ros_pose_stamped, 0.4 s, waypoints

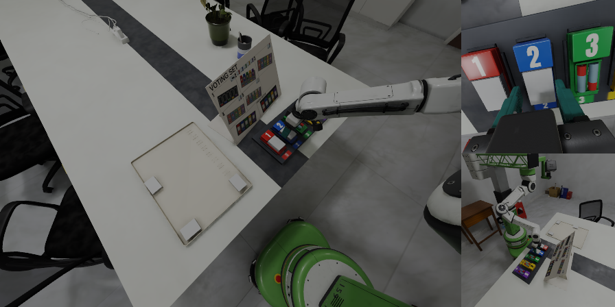R 598 -306 63, -1 0 -100, 1 -100 0, 56. Base. Head -42 65. Camera 487 154 657, 31 -28 -91, -67 -74 0
pose: {position: {x: 0.5979, y: -0.3061, z: 0.0630}, orientation: {x: -1.000, y: -0.007, z: 0.005, w: 0.002}}
gripper: {position: 0.0557}
base: {forward: 0.0000, left: 0.0000, turn_left: 0.000}
head: {pan: -0.733, tilt: 1.136}

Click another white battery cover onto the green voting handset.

pose: {position: {x: 0.5966, y: -0.2238, z: 0.0991}, orientation: {x: -1.000, y: -0.003, z: 0.005, w: 0.002}}
base: {forward: -0.0001, left: 0.0000, turn_left: 0.000}
head: {pan: -0.733, tilt: 1.134}
